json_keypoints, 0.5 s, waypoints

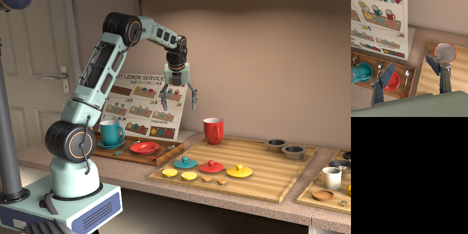R 677 26 974, 32 18 -93, 47 -88 -1, 102. Base. Camera -829 -866 1411, 82 50 -27, 50 -86 -6
{"arm": {"points": [639.4, 5.1, 1086.1, 648.9, 80.3, 974.8, 705.8, -27.6, 973.6]}, "base": [0.0, 0.0, 0.000]}

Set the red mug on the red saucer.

{"arm": {"points": [704.0, -104.1, 1086.6, 723.2, -35.4, 972.5, 754.3, -153.4, 971.9]}, "base": [0.0, 0.1, 0.000]}
